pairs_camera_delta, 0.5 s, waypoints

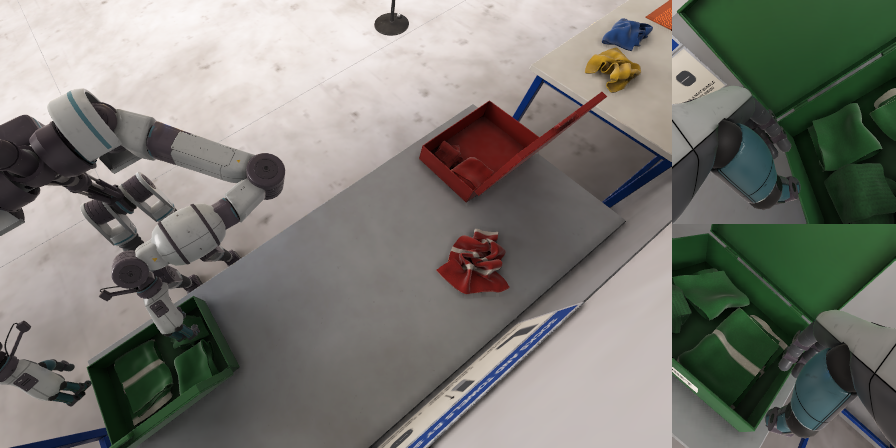R -776 457 952, -1 36 93, 75 62 -23, 56, tips 21 20 154, 30 96 155, 6 96 154. L -464 304 981, 8 42 90, -59 -71 38, 36, tips 22 -29 153, 29 -86 155, 6 -86 154. Base. Camera 1988, -7 -42 -90

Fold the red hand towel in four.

R: position x=+1 y=+0 z=+0 rotation rx=+0.0 ry=+0.0 rz=+0.0 grip=+1 thumb thumb_x=+0 thumb_y=+0 thumb_z=+0 index index_x=+1 index_y=+0 index_z=+0 middle middle_x=+0 middle_y=+0 middle_z=+0 | L: position x=+1 y=+1 z=+0 rotation rx=+0.0 ry=+0.0 rz=+0.0 grip=-1 thumb thumb_x=+0 thumb_y=+1 thumb_z=+0 middle middle_x=+0 middle_y=+0 middle_z=+0 | base forward=+6 left=+83 turn_left=+0.1
